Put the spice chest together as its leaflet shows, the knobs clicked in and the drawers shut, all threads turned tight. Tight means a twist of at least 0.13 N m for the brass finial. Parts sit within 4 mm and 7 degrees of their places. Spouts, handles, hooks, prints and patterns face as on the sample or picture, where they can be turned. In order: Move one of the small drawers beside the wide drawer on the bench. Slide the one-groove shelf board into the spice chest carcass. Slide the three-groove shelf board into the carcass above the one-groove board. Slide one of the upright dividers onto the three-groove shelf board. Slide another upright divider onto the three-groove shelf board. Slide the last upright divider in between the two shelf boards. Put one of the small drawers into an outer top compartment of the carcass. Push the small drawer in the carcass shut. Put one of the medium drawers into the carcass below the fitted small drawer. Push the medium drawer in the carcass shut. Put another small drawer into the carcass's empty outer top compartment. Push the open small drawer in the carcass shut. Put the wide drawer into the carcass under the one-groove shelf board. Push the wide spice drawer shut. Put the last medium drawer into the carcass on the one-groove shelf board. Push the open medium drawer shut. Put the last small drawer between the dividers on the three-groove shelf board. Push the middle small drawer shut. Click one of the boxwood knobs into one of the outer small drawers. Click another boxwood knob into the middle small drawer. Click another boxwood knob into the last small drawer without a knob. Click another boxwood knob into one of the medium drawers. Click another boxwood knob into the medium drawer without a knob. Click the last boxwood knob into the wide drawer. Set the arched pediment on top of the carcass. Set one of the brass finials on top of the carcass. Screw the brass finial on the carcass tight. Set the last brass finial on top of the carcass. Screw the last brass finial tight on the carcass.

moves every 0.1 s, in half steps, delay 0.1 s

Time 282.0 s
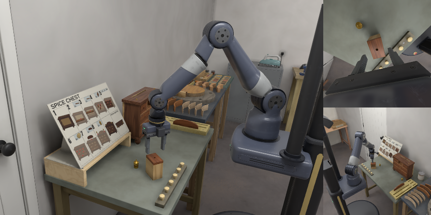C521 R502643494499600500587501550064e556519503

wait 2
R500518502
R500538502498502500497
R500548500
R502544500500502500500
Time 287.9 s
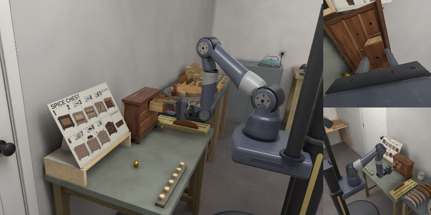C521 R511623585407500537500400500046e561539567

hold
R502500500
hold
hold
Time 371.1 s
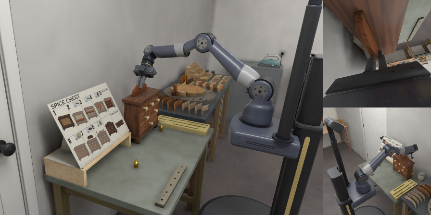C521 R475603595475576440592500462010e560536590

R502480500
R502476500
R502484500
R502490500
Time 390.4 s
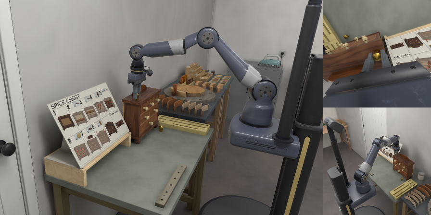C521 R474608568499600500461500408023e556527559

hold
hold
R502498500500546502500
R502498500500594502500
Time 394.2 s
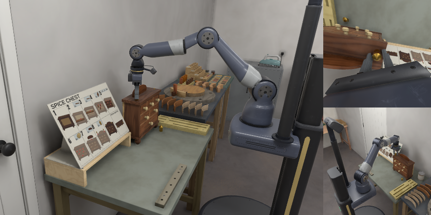C521 R474608568499600500508501400031e556527559

R504498502500390500500
R502498500500390502500
R502498500500388500500
R504498500500388500500
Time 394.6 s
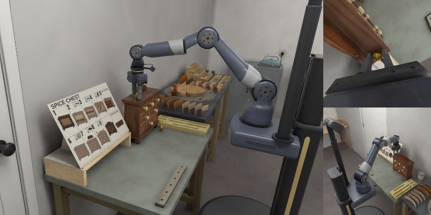C521 R474608568499600500574501433031e557526559

R502498502500390500500
R502498502500390500500
R504498502500388500500
R504498500500386500500
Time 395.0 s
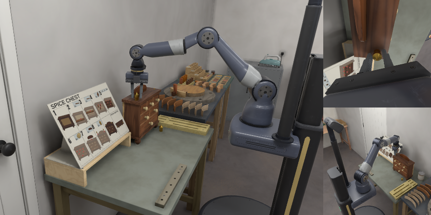C521 R474608569499600500599501511031e556527559

R502498500500390500500
R502498500500388500500
R502498502500390500500
R502498502500390500500
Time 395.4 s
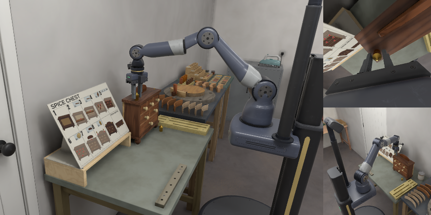C521 R475608568499600500557500582031e556527559

R502498502500388500500
R502498500500388502500
R502498500500386502500
R504498500502386500500
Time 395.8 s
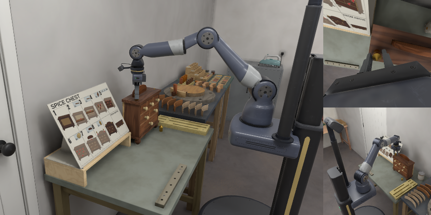C521 R474608569499600500478500598031e556527559

R504498502502386500500
R502498500500390500500
R502498500500388500500
R502498500500390500500
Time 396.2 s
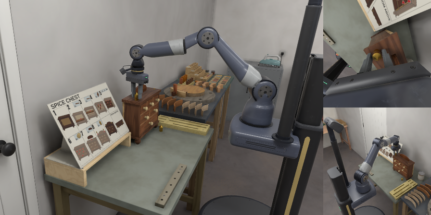C521 R474608569499600500417499556031e556527559

R502498500500388500500
R504498502500390500500
R504498502502388500500
R502496500500390502484
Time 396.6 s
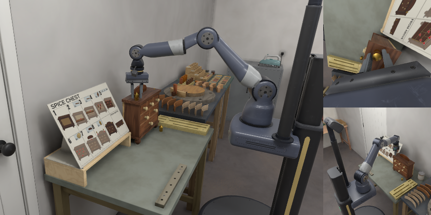C521 R474608568499600500403499476031e556527559

R502498500500388500500
R502498502500396500500
R502498500500436500500
hold
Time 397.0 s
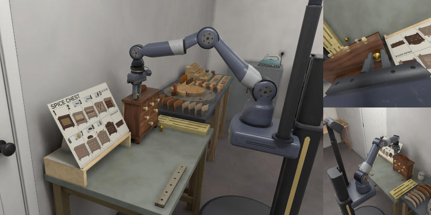C521 R475608568499600500461500408022e556527559

hold
R502498500500500500490
hold
hold
R502500500500548500500
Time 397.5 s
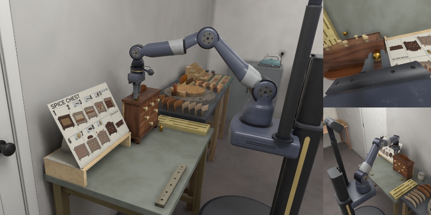C521 R475608568499600500470500405022e556527559

R502500500500594500500
R502500500500610500500
R502500502500612500500
R502500502500614500500
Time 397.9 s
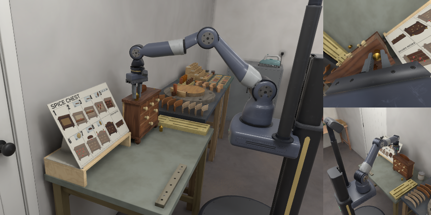C521 R474608568499600500425500434022e556527559

R502500502500612500500
R502500502500610500500
R502500502500612502500
R502500502500612502500
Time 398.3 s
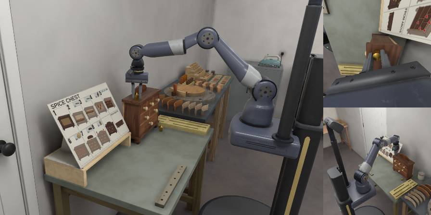C521 R474608568499600500401499513022e556527559

R502500502500612500500
R502500502500612500500
R502500502500612502500
R504500502500610502500
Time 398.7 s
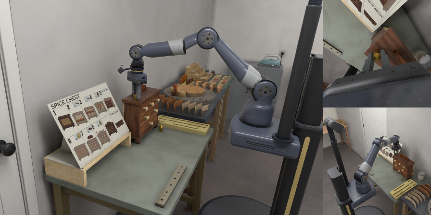C521 R474608568499600500445499583022e556527559

R504500502500612502500
R504500502500610502500
R504500502500612502500
R504500502500612502500
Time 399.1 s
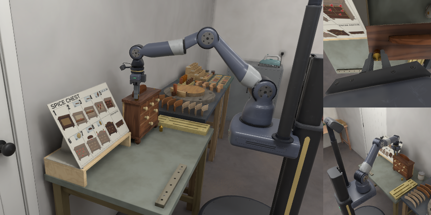C521 R474608568499600500524500597022e556527559

R504500502500612502500
R504500502500610502500
R504500500500608502500
R504500500500580502500
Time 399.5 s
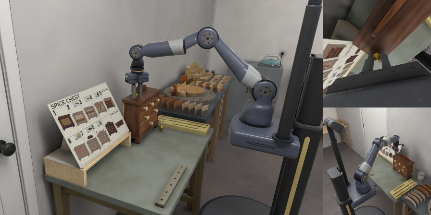C521 R474608568499600500589501546022e556527559

R504500500500552502500
R504500500500540502500
R504500500500538500500
R504500500500536500500
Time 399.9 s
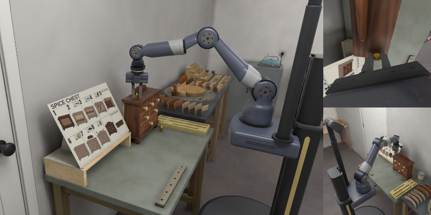C521 R474608568499600500600501500022e556527559

R504500500500540502500
R504500500500568502500
R504500500500596502500
R504500500500608500500
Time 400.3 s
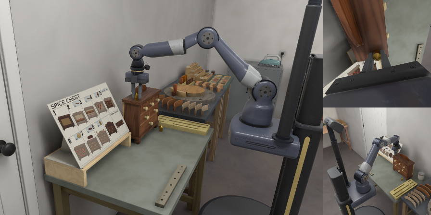C521 R474608568499600500593501464022e556527559

R502500500500612500500
R502500500500612502500
R502500500500604502500
R502500500500566500500
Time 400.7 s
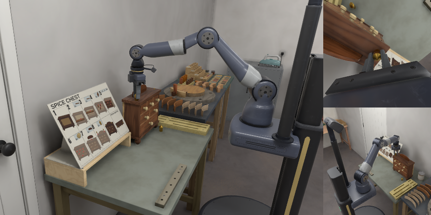C521 R475608568499600500536501407022e556527559

R502500500500522500500
hold
hold
R502500500500498502510
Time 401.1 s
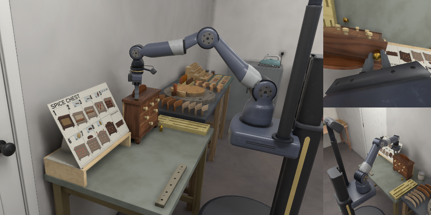C521 R475608568499600501507501400022e556527559

R502500500500498502509
hold
R504496502500500500500
R504496502500492500500
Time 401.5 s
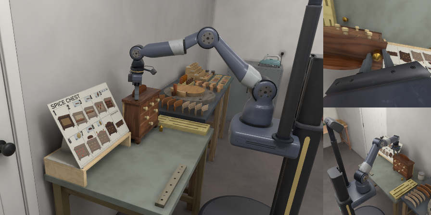C521 R474608568499600501508501400032e556527559

R502498500500454500500
R502498500500412500500
R504498500500390500500
R504498502500388500500
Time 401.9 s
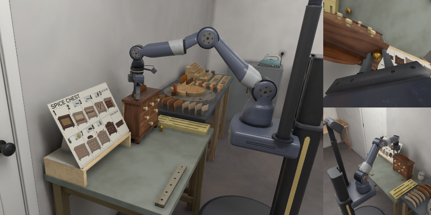C521 R474608568499600500541501409031e556527559

R502498502500388500500
R502498502500388500500
R504498500500388500500
R504498500500390500500
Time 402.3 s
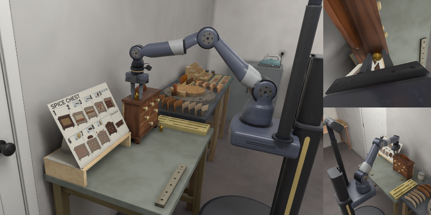C521 R474608568499600500592501460031e556527559

R502498502500388500500
R502498502500390500500
R502498502500388500500
R502498500500386500500
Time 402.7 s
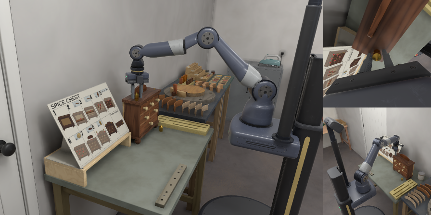C521 R475608569499600500586501550031e556527559

R502498500500388500500
R502498500500390502500
R502498502500388502500
R504498502502388500500
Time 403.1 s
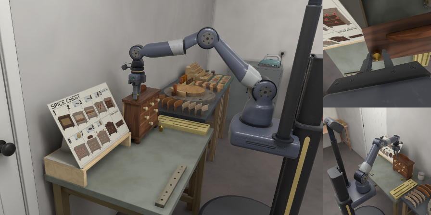C521 R474608568499600500530500595031e556527559

R502498500502388500500
R502498500500386500500
R502498500500388500500
R504498502500388500500
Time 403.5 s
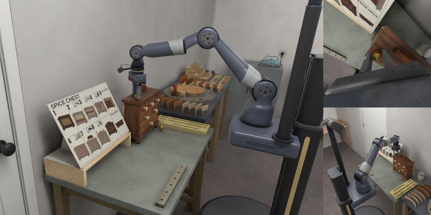C521 R474608568499600500448499586031e556527559

R504498500500386500500
R502498500502388500500
R502498500502388500500
R502498500500388500500
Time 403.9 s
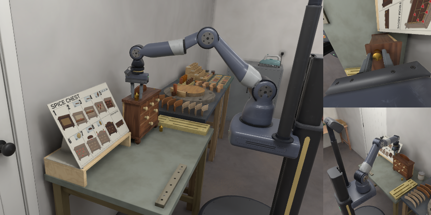C521 R475608568499600500402499519031e556527559

R502498502500390500500
R502498502500388500483
R504498500500390500500
R504498500500394500500
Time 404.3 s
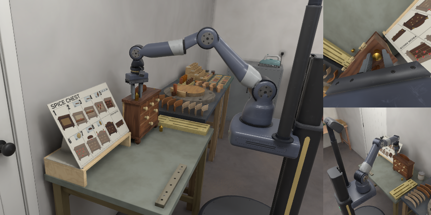C521 R474608569499600501427500431031e556527559

R504496500500434500500
hold
hold
R504496500500500500500
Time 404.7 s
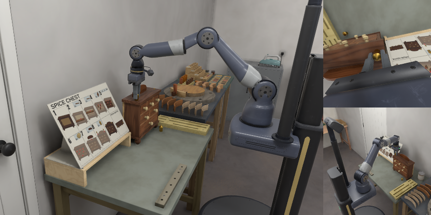C521 R474608568499600501470500405023e556527559

hold
hold
R504496500500548500500
R502496500500594502500
R502496500500612502500
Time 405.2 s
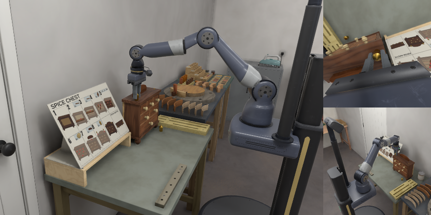C521 R474608568499600501458500409023e556527559

R502496500500612502500
R502496500500614502500
R502496500500610502500
R502496500500612502500
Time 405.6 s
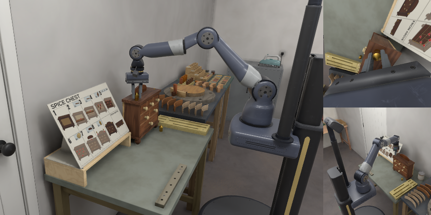C521 R474608569499600501404500471023e556527559

R502496500500614502500
R502496500500614502500
R502496502500610502500
R502496502500612502500
